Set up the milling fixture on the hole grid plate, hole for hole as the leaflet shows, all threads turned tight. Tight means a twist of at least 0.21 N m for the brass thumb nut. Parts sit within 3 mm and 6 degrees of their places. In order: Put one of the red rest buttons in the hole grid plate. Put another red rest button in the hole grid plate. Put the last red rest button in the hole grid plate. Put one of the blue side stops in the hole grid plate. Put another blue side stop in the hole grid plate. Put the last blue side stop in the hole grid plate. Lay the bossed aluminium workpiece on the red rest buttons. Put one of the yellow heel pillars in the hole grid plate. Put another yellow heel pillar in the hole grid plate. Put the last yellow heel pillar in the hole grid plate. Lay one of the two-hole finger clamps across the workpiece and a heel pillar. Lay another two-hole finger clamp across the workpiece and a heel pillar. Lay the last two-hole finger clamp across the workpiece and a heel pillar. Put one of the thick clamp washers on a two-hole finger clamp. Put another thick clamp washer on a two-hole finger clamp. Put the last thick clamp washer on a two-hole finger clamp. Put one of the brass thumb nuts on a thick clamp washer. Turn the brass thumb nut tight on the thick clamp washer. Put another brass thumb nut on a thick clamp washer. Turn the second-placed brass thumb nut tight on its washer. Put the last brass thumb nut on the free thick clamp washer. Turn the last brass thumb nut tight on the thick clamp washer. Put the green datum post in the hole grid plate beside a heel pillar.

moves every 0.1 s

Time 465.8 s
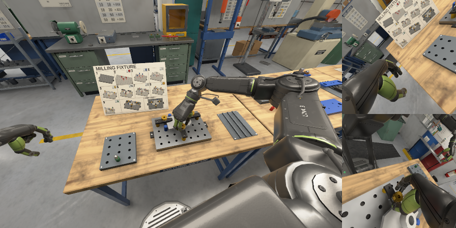C546 R517623343500600500434500425033t515520624i524569625m507568624r490543556l478542551e591557325 L380604307500600500495500400039t515480624i524426625m506426625r490460566l479461559e370553207 E477546

R501499499500447500500t500501500i500502500m500503500
R501499499500449499500m500504501r500500503l500500503e458498518
R501500499501454499500r500500504e463493513
R501499499501463499500t500502500l500500503
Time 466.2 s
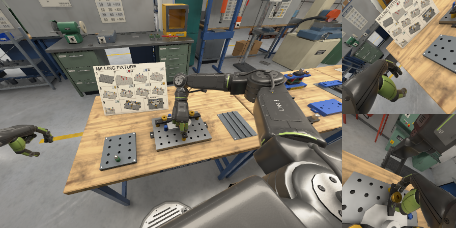C546 R517623342499600499504499400036t515520625i524571625m507571625r490543559l478542553e574556332 L380605307500600500495500400039t515480624i524426625m506426625r490460566l479461559e371553207 E477546

R502499499501478499500r500500502
Rt500503500r500499501l500499501
Rr500499501
R501499500t500504499r500499501
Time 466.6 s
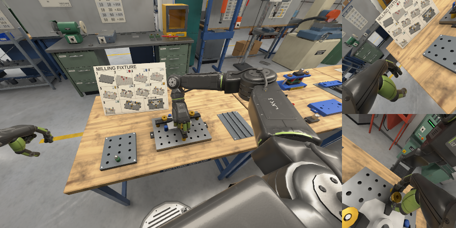C546 R517623343500600500523500403036t515520625i524571625m507571625r490542561l478541555e571556333 L380605307500600500495500400039t515480624i524426625m506426625r490460566l479461559e371553207 E477546

Rt500503499i500495500m499495500r500498505l501498505
R501500499500503500500t500502500
R501500499500508500500t500501500i500495500m500495500
R501499500500518500500t500502500i499500500m500499500
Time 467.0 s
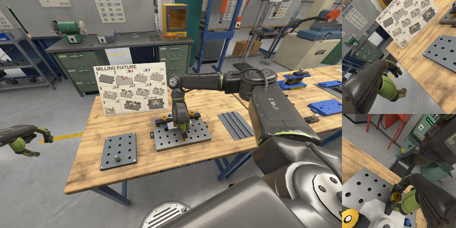C546 R517624343500600500518500402031t515520625i524566625m506566625r490540566l478539560e571556333 L380605307500600500495500400039t515480624i524426625m506426625r490460566l479461559e371553207 E477546

R502499500500528500500t500507499i499499499m500499499r500500499l501500499e517499495 Le500501502
R502499500501539500500t501512498i499497499m500497498r500500497l501500497
R501499499501548501500t501515497i499494499m500495498
R502499499500552501500r500500497l501500497e542500481
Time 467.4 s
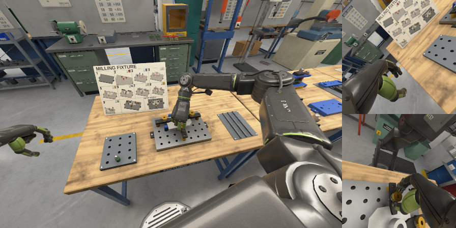C546 R517623343501600501462501408026t514524624i523565625m506565624r490540563l479539557e583556329 L380605307500600500495500400039t515480624i524426625m506426625r490460566l479461559e371553207 E477546

R502499499500553501500t503514497i500494499m500494499r500500497l501500497
R502499498500553501500i500493498m500493498
R502499498500552501500r500500497l500500498e536496474 Le500501502
R502499498501547501500r500501497l500500498
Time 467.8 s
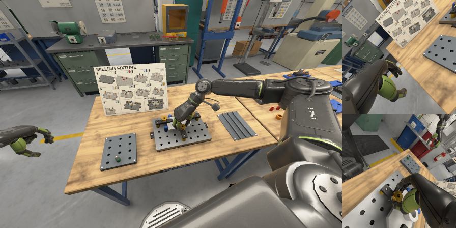C546 R516624343501600500407501463024t513525624i524564625m507565625r490540560l479539554e600556319 L380606307500600500495500400039t515480624i524426625m506426625r490460566l479461559e370554207 E477546

R503500498501541500500l500501498
R503500498500537500500
R503500498500535500500t505512497i498493498m499491497r500501498l500501499
R503500498501533500500
